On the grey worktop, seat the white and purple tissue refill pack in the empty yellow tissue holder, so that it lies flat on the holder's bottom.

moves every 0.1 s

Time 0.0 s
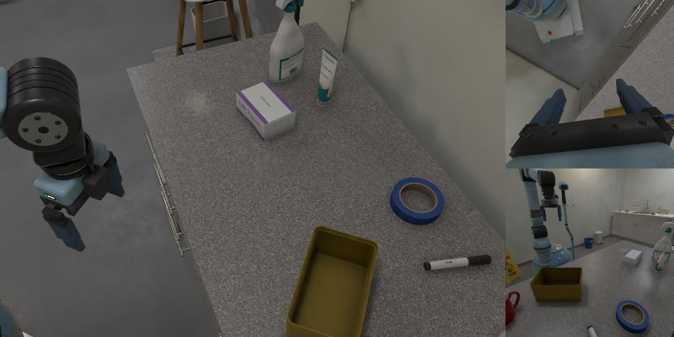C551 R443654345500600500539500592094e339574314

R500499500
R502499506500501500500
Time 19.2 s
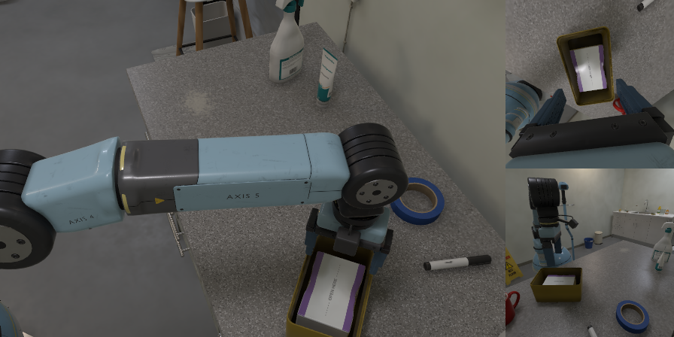C551 R539676340500600500594500466094e428623329

hold
hold
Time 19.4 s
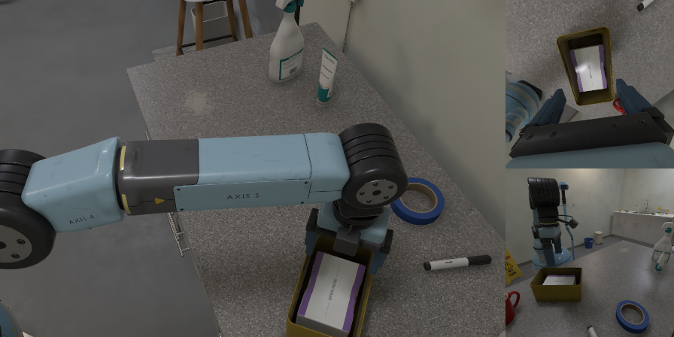C551 R539676340500600500594500466094e428623329

hold
hold
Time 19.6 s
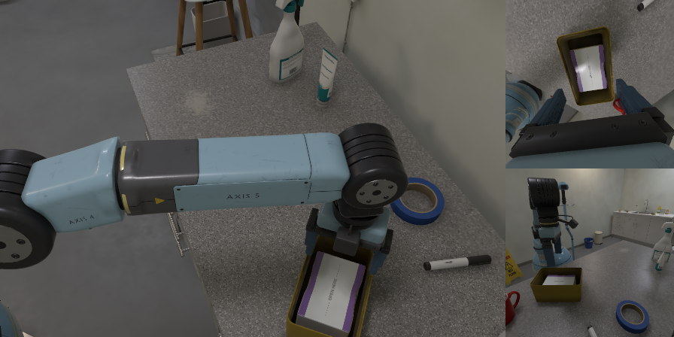C551 R539676340500600500594500466094e428623329

hold
hold
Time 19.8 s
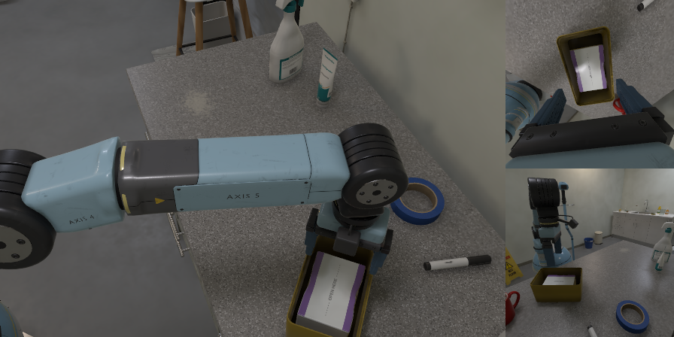C551 R539676340500600500594500466094e428623329

done
